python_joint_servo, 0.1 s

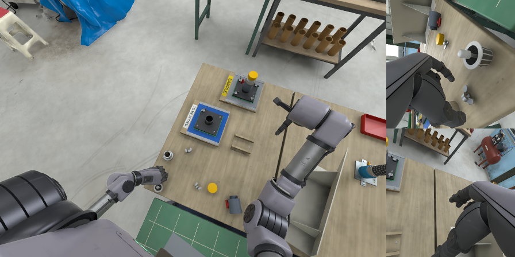R joints 35 -9 87 158 94 -166, 621 -128 317, -13 -4 -99, 94 -33 -11, 96, tips 15 -12 123, 26 105 124, 5 106 125, -16 106 122, -40 102 103. L joints -46 9 114 55 -32 -115, 202 232 46, 56 17 -81, -30 96 0, 40, tips 15 -9 125, 24 -83 126, 5 -44 74, -11 -40 66, -27 -38 59. Torso joints 656. Base. Camera 206 32 924, 30 21 -93, 57 -82 0
right.servo_j([0.605, -0.157, 1.525, 2.758, 1.635, -2.902])
right.gripper.move(0.096)
right.move_thumb(0.015, -0.012, 0.123)
right.move_index(0.026, 0.105, 0.124)
right.move_middle(0.005, 0.106, 0.125)
right.move_ring(-0.016, 0.106, 0.122)
right.move_little(-0.040, 0.102, 0.103)
left.servo_j([-0.808, 0.152, 1.992, 0.960, -0.556, -2.012])
left.gripper.move(0.040)
left.move_thumb(0.015, -0.009, 0.125)
left.move_index(0.024, -0.083, 0.126)
left.move_middle(0.005, -0.044, 0.074)
left.move_ring(-0.011, -0.040, 0.066)
left.move_little(-0.027, -0.038, 0.059)
torso.move(0.656)
base.move(0.000, 0.000, 0.000)

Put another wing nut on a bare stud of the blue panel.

left.servo_j([-0.787, 0.180, 1.947, 1.013, -0.537, -2.043])
left.gripper.move(0.036)
left.move_thumb(0.015, -0.011, 0.125)
left.move_index(0.024, -0.079, 0.126)
